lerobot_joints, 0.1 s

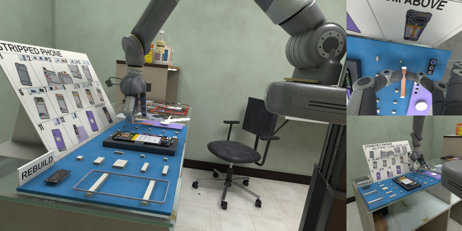R joints -23 45 -23 101 14 46 44, 615 55 31, 0 0 -100, 35 -94 0, 4, tips 0 -15 158, 30 121 160, 0 12 160, -30 118 162. Torso joints 906. Base. Camera 192 749 240, 34 -92 -21, -93 -37 10
{"j1.pos": -23.4, "j2.pos": 45.1, "j3.pos": -23.0, "j4.pos": 100.8, "j5.pos": 13.7, "j6.pos": 45.7, "j7.pos": 44.1, "grip.pos": 3, "thumb_x.pos": 0.0, "thumb_y.pos": -15.3, "thumb_z.pos": 157.6, "index_x.pos": 30.3, "index_y.pos": 120.9, "index_z.pos": 160.5, "middle_x.pos": 0.0, "middle_y.pos": 12.0, "middle_z.pos": 159.9, "ring_x.pos": -30.3, "ring_y.pos": 118.5, "ring_z.pos": 162.5, "t1.pos": 905.8, "forward.pos": 0.0, "left.pos": 0.0, "turn_left.pos": 0.0}

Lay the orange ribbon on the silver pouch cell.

{"j1.pos": -29.0, "j2.pos": 41.7, "j3.pos": -24.0, "j4.pos": 105.5, "j5.pos": 14.2, "j6.pos": 44.4, "j7.pos": 49.1, "grip.pos": 1, "thumb_x.pos": 0.0, "thumb_y.pos": -14.7, "thumb_z.pos": 157.1, "index_x.pos": 30.3, "index_y.pos": 121.3, "index_z.pos": 160.2, "middle_x.pos": 0.0, "middle_y.pos": 10.4, "middle_z.pos": 159.3, "ring_x.pos": -30.3, "ring_y.pos": 119.9, "ring_z.pos": 161.1, "t1.pos": 905.8, "forward.pos": 0.0, "left.pos": 0.0, "turn_left.pos": 0.0}
